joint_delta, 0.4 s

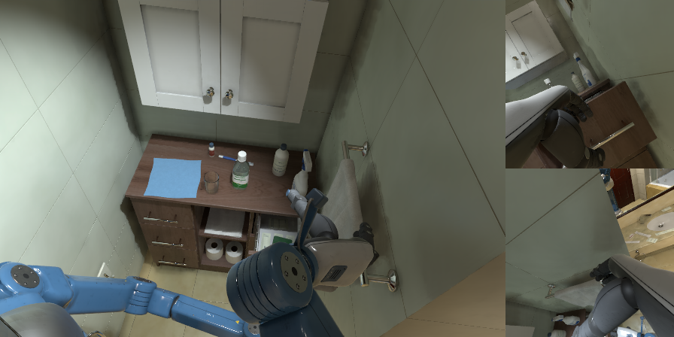R joints 116 43 -65 118 -107 101 -24, 666 -116 928, 63 63 -46, 54 -78 -33, 136, tips 21 -16 175, 30 148 177, 6 149 178, -18 150 173, -40 147 146. L joints 27 4 -59 84 -48 -94 94, 764 15 162, 52 27 -81, -61 -55 -58, 76, tips 21 -18 176, 30 -115 178, 5 -115 178, -18 -116 173, -39 -119 155. Torso joints 412. Camera 300 -259 1447, 46 47 -75, 77 -64 7

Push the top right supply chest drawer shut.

R500500500501500500501500t500500500 L494500497445491537542499t500499501i500501499m500501500l500500500
